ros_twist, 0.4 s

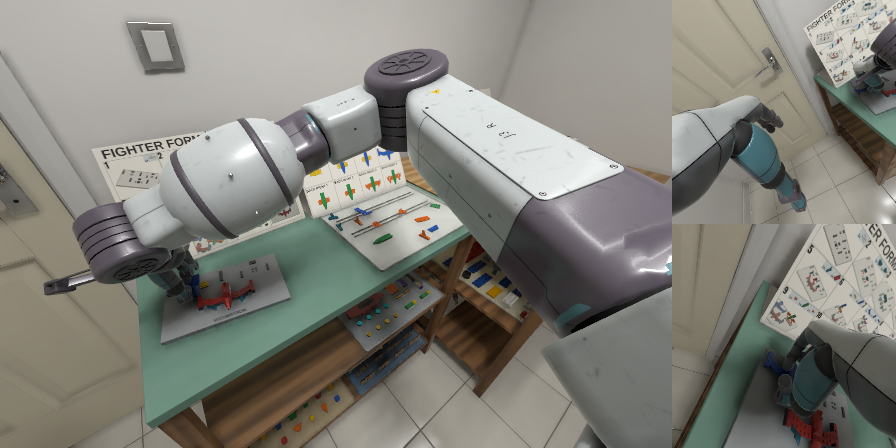R 731 14 15, -2 -11 -99, 98 -21 1, 1, tips 24 43 134, 27 74 136, 9 56 78. L 541 346 243, 0 0 -100, -100 0 0, 119, tips 22 14 152, 30 -130 154, 6 -130 154. Base. Head -34 36. Camera 250 -48 451, 68 -45 -58, -55 -83 0

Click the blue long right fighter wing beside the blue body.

right_twist: {linear: {x: 0.000, y: -0.001, z: -0.010}, angular: {x: 0.00, y: 0.00, z: 0.00}}
right_gripper: {position: 0.000}
right_thumb: {thumb_x: 0.000, thumb_y: 0.000, thumb_z: 0.000}
right_index: {index_x: 0.000, index_y: 0.000, index_z: 0.000}
right_middle: {middle_x: 0.000, middle_y: 0.000, middle_z: 0.000}
left_twist: {linear: {x: 0.000, y: 0.000, z: 0.000}, angular: {x: 0.00, y: 0.00, z: 0.00}}
left_gripper: {position: 0.119}
left_thumb: {thumb_x: 0.000, thumb_y: 0.000, thumb_z: 0.000}
left_index: {index_x: 0.000, index_y: 0.000, index_z: 0.000}
left_middle: {middle_x: 0.000, middle_y: 0.000, middle_z: 0.000}
cmd_vel: {linear: {x: 0.000, y: 0.000}, angular: {z: 0.000}}
head: {pan: 0.00, tilt: 0.00}
